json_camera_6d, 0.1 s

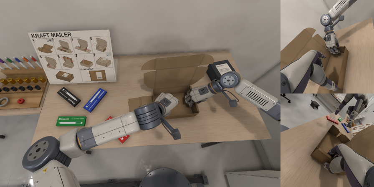R 293 57 751, 1 47 88, -99 14 -6, 5, tips 15 40 124, 21 59 125, 5 60 125, -12 61 121, -27 57 109. L 130 73 622, 14 35 93, -67 72 -17, 69, tips 15 9 124, 15 -106 124, 6 -44 74, -10 -40 66, -22 -39 59. Base. Camera 728, -2 -47 -88
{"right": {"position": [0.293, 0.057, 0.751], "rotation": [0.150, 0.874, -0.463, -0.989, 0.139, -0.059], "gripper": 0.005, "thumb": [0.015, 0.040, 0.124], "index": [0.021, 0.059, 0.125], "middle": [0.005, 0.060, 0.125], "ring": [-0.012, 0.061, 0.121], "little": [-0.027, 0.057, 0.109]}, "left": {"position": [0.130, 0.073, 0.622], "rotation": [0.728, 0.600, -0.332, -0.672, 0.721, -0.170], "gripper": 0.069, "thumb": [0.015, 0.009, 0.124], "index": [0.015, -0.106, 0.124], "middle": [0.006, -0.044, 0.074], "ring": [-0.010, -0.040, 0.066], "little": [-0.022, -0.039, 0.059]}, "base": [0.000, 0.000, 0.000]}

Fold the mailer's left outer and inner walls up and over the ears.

{"right": {"position": [0.293, 0.057, 0.751], "rotation": [0.150, 0.873, -0.463, -0.989, 0.139, -0.059], "gripper": 0.000, "thumb": [0.019, 0.053, 0.119], "index": [0.020, 0.049, 0.121], "middle": [0.005, 0.059, 0.124], "ring": [-0.012, 0.061, 0.121], "little": [-0.027, 0.057, 0.109]}, "left": {"position": [0.131, 0.073, 0.622], "rotation": [0.728, 0.600, -0.332, -0.672, 0.721, -0.170], "gripper": 0.072, "thumb": [0.016, 0.013, 0.123], "index": [0.015, -0.106, 0.123], "middle": [0.006, -0.043, 0.075], "ring": [-0.010, -0.040, 0.066], "little": [-0.021, -0.039, 0.059]}, "base": [0.000, 0.000, 0.000]}
